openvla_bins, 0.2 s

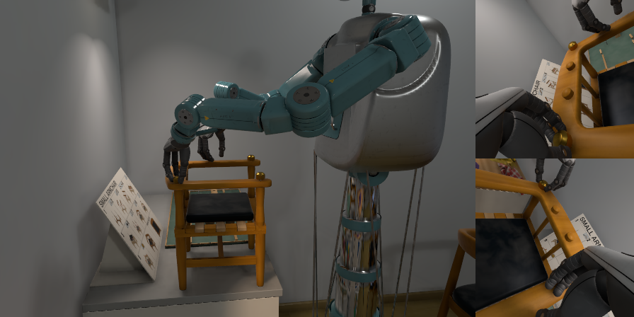R -76 -10 1335, 19 93 32, -80 34 -49, 28, tips 15 25 125, 24 68 125, 6 69 125. L -166 52 1077, -1 97 24, 64 19 -75, 16, tips 15 -31 124, 24 -63 125, 5 -61 125. Base. Camera 1387, -1 -98 -22

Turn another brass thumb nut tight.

128 128 128 128 128 128 101 128 128 128 128 128 128 128 128 128 128 129 128 129 137 130 2 128 128 128 128 128 128 128 128 128 128 128 128
